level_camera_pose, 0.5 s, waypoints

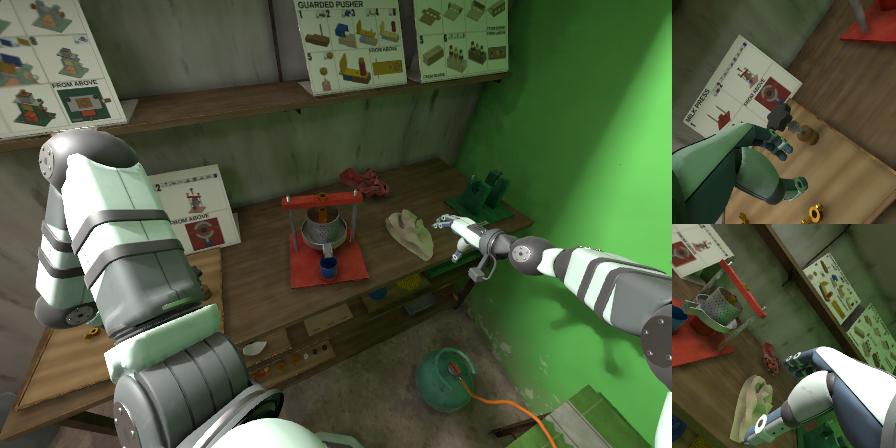R 281 465 421, -16 91 38, -34 -41 85, 81, tips 13 -10 103, 18 89 104, 3 90 105, -11 90 102. L -405 581 305, -1 100 1, 32 1 -95, 33, tips 13 -17 104, 20 -62 106, 5 -62 105, -8 -34 56. Base. Head 37 44. Camera 710, 0 69 72, 100 0 0
R570616355484591538466459585081t500500500i500500500m500500500r500500500 L399645326499600501532501405033t500500500i500500500m500500500r500500500 B500500500 E500500

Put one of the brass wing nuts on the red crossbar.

L386661317498600501535502406033
